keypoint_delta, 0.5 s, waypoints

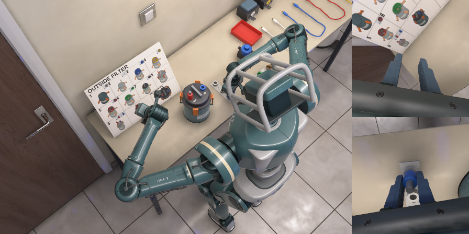R 199 1610 904, 0 100 -3, -68 -2 -74, 22. L -204 1393 687, -39 84 37, 80 51 -31, 30. Base. Camera 1655, -4 90 44, 100 5 0

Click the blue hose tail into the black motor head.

R500484500492499472509501534 L501499499500500500500500499 B500500500
